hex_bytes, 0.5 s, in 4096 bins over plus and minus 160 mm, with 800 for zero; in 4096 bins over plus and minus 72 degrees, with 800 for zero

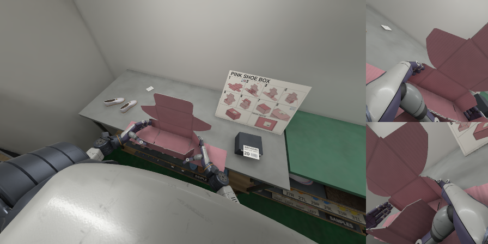R 27 639 268, -91 17 38, 38 -5 92, 96, tips 15 -36 106, 21 130 107, 4 130 109, -13 131 105, -30 126 82. L -194 594 339, 97 22 -4, -4 0 -100, 96, tips 16 23 118, 21 -115 119, 4 -116 120, -12 -117 116, -28 -114 95. Base. Head 21 56. Camera 1531, 0 82 57, 100 0 0

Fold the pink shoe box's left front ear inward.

8008008008008008000008008008008008008008008008008008008007FB80A7E47E77DB80A8008008000007F37F77FF800800800800800800800800800800800800800800800800800
